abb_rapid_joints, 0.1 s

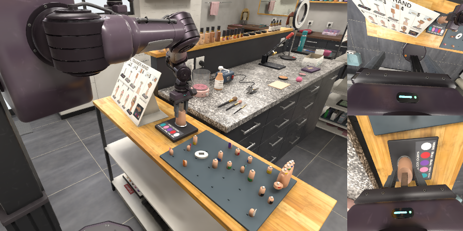R joints 89 -2 -126 53 -59 20 -112, 574 -25 932, 0 0 -100, -99 11 0, 45. L joints 154 40 -136 109 -79 43 143, 443 245 1278, 0 0 -100, 0 -100 0, 110. Torso joints 859. Base. Camera -84 -621 1437, 62 60 -51, 70 -71 1
T_ROB_R: MoveAbsJ [89.2,-2.4,-126.4,53.1,-58.8,20.0,-112.0], vmax, fine, tool0;
T_ROB_R: g_MoveTo 45.4;
T_ROB_L: MoveAbsJ [154.2,39.8,-136.1,108.6,-79.0,43.0,143.3], vmax, fine, tool0;
T_ROB_L: g_MoveTo 110.0;
Set_torso [859.3];
Set_base [0.0,0.0,0.0];

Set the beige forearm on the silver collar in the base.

T_ROB_R: g_MoveTo 56.1;
T_ROB_L: MoveAbsJ [154.3,39.9,-136.1,108.6,-79.0,43.0,143.3], vmax, fine, tool0;
